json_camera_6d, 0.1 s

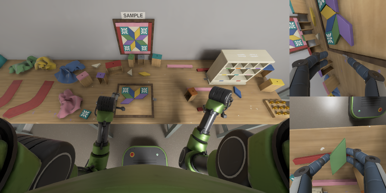R 427 87 725, 1 43 90, -100 4 -1, 37, tips 0 -27 145, 12 27 147, -12 27 147. L -199 21 762, 1 -35 94, -28 90 34, 48, tips 0 33 145, 12 -32 147, -12 -32 146. Base. Head 0 60. Camera 747, 0 -50 -87
{"right": {"position": [0.427, 0.087, 0.725], "rotation": [0.044, 0.902, -0.430, -0.999, 0.043, -0.013], "gripper": 0.037, "thumb": [0.000, -0.027, 0.145], "index": [0.012, 0.027, 0.147], "middle": [-0.012, 0.027, 0.147]}, "left": {"position": [-0.199, 0.021, 0.762], "rotation": [0.961, 0.263, 0.088, -0.277, 0.899, 0.340], "gripper": 0.048, "thumb": [0.000, 0.033, 0.145], "index": [0.012, -0.032, 0.147], "middle": [-0.012, -0.032, 0.146]}, "base": [0.000, 0.000, 0.000], "head": [0.000, 1.046]}

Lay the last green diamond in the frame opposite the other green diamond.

{"right": {"position": [0.348, 0.087, 0.724], "rotation": [0.305, 0.868, -0.392, -0.952, 0.282, -0.117], "gripper": 0.022, "thumb": [0.000, -0.017, 0.143], "index": [0.012, 0.018, 0.145], "middle": [-0.012, 0.018, 0.145]}, "left": {"position": [-0.219, 0.028, 0.758], "rotation": [0.986, -0.166, 0.003, 0.155, 0.925, 0.348], "gripper": 0.048, "thumb": [0.000, 0.034, 0.145], "index": [0.012, -0.033, 0.147], "middle": [-0.012, -0.032, 0.146]}, "base": [0.000, 0.000, 0.000], "head": [0.003, 1.046]}
